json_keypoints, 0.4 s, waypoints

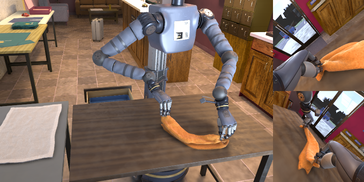R 370 -264 215, 27 2 -96, 96 8 27, 0, tips 14 40 124, 22 49 125, 4 48 126, -12 47 122, -28 49 109. L 615 -96 164, 9 -4 -100, -93 34 -10, 0, tips 16 -40 124, 22 -55 127, 2 -49 124, -13 -47 122, -27 -49 109. Base. Camera 1184 -951 885, -76 46 -46, 50 86 2
{"right": {"points": [337.8, -266.1, 330.6, 360.5, -264.8, 212.4, 379.7, -263.1, 217.8], "thumb": [13.8, 40.2, 124.3], "index": [22.0, 49.1, 125.3], "middle": [3.7, 47.7, 125.9], "ring": [-12.5, 46.9, 122.0], "little": [-28.0, 49.3, 109.5]}, "left": {"points": [604.6, -91.0, 283.3, 605.9, -92.2, 162.9, 624.6, -99.1, 164.8], "thumb": [15.8, -40.5, 124.4], "index": [22.3, -54.5, 126.9], "middle": [2.3, -48.7, 124.2], "ring": [-12.8, -47.3, 122.0], "little": [-27.3, -49.2, 109.3]}, "base": [0.0, 0.0, 0.000]}

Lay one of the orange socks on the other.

{"right": {"points": [339.0, -260.5, 288.9, 345.6, -260.3, 168.6, 365.4, -258.8, 171.4], "thumb": [21.4, 82.3, 98.8], "index": [17.5, 24.1, 112.1], "middle": [5.6, 34.8, 118.6], "little": [-27.8, 50.2, 109.4]}, "left": {"points": [606.6, -89.9, 276.1, 602.3, -88.8, 155.7, 621.1, -95.7, 156.7], "thumb": [21.4, -82.6, 98.8], "index": [18.1, -24.8, 112.0], "middle": [5.0, -39.4, 118.8], "ring": [-12.8, -47.6, 121.6], "little": [-27.4, -49.8, 109.3]}}
